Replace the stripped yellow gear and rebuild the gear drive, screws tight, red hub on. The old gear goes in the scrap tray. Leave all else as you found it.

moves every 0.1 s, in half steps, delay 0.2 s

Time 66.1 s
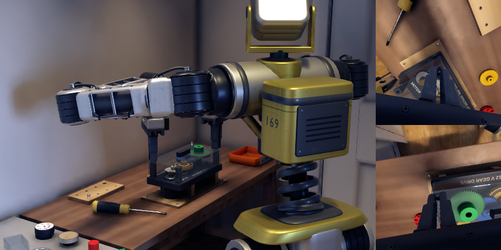C514 R526624673500600500473500404007e597567678 L479624642500600500454500589008e439573583

R500500500500382500500 L500500500500382500500e499502498
R500500500500384500500 L500500500500382500500
R500500500500384500500 L500500500500382500500
R500500500500382500500 L500500500500382500500
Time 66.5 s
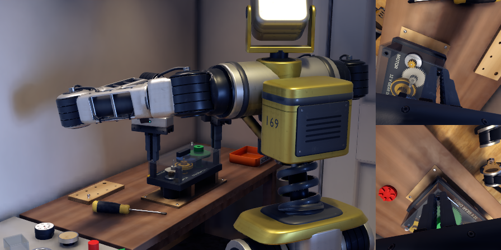C514 R526624673500600500558500419007e597566678 L479624642500600500402500520008e439574583

R500500500500382500500 L500500500500382500500
R500500500500382500500 L500500500500384500500
R500500500500382500500 L500500500500384500500
R500500500500382500500 L500500500500382500500
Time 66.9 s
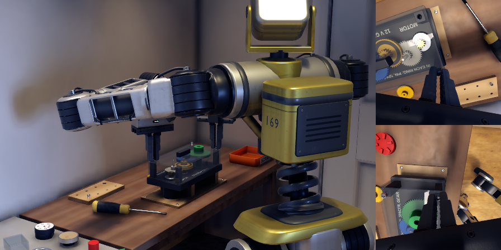C514 R526624673500600500600500494007e598565678 L479624642500600500423500436008e439577583

R500500500500382500500e498488501 L500500500500382500500
R500500500500382500500 L500500500500382500500
R500500500500390500500 L500500500500390500500e500502500
R500500500500432500500 L500500500500432500500
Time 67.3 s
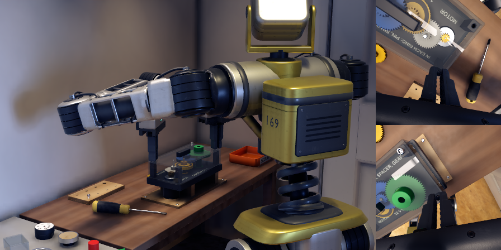C514 R526624673500600500567500575007e598564679 L479624642500600500502500400008e440579583

R500500500500476500500 L500500500500476500500
hold
hold
R500500500500500500510 L500500500500500500510
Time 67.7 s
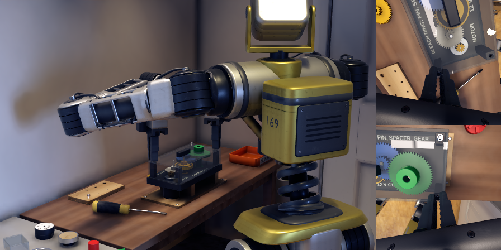C514 R526624673499600500530500595007e598564679 L479624642500600500542500409008e440579583

R500500500500500500506 L500500500500500500505
hold
hold
R498500501500508500500 L500500500500508500500
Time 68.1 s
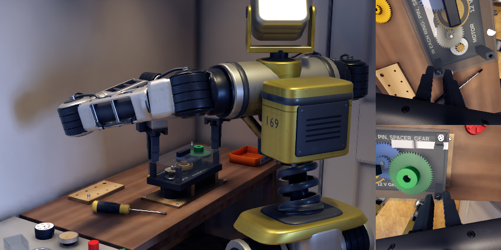C514 R526624673499600500530500595013e598564679 L479624642500600500543500410013e440579583

R498500501500550500500 L500500500500550500500
R500500500499594498500 L498500501500594500500
R500500500499614498500 L500500500500614500500
R500500500500618500500 L500500500500618500500
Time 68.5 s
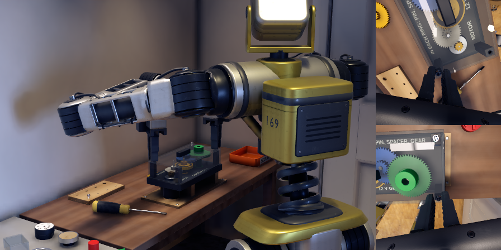C514 R525624673500600500554500584013e597564679 L479624642500600500517500402013e440578583

R500502500500618500500 L500500500500618500500
R502502499500618500500 L500500500500618500500
R499500498500618500500 L500502500500618500500
R500500500500618500500 L500502500500618500500
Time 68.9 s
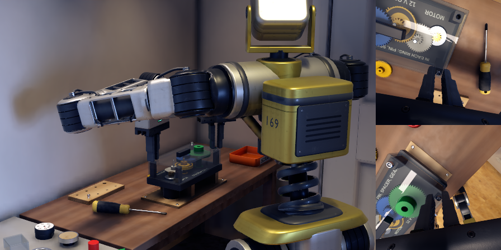C514 R525624673500600500599500511013e597565678 L479624642500600500434500425013e439576583

R500500500500618500500 L500500500500618500500
R500500500500618500500e500498500 L500500500500618500500
R500500500500618500500 L500500500500618500500
R500500500500618500500 L500500500500618500500
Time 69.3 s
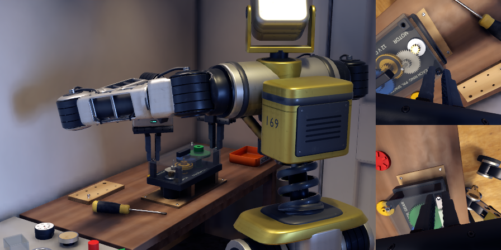C514 R525624673500600500570500429013e597566678 L479624642500600500400500504013e439575583

R500500500500618500500 L500500500500618500500
R500500500500618500500 L500500500500618500500
R500500500500618500500 L500500500500618500500
R500500500500618500500 L500500500500618500500
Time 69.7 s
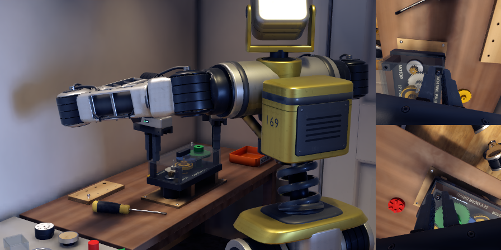C514 R525624673500600500488500401013e598567678 L479624642500600500441500581012e439573583

R500500500500616500500 L500500500500616500500
R500500500499616498500 L500500500500616500500
R500500500499618498500 L500500500500618500500e499486502
R500500500500618500500e500502500 L500500500500618500500
